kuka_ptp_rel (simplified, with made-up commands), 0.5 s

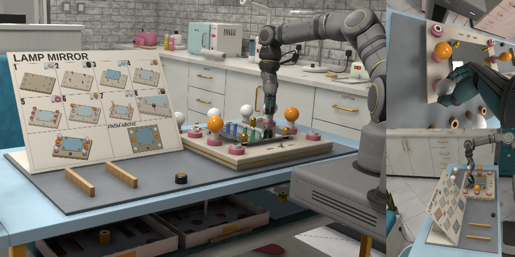R joints 37 53 50 64 -31 84 -128, 547 -93 943, 32 -32 -89, -63 64 -45, 38, tips 13 10 105, 20 61 106, 5 61 106. Torso joints 538. Base. Camera -549 951 1234, 80 -55 -24, -56 -83 4

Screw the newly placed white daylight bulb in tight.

PTP_REL {A1 -2.33, A2 -3.39, A3 -8.90, A4 0.53, A5 8.32, A6 -10.98, A7 51.84}
GRIP(19.6)
SET_thumb({thumb_x 2.0, thumb_y 23.3, thumb_z -4.6})
SET_index({index_x -0.6, index_y -8.3, index_z -3.4})
SET_middle({middle_x -0.8, middle_y -8.6, middle_z -4.3})
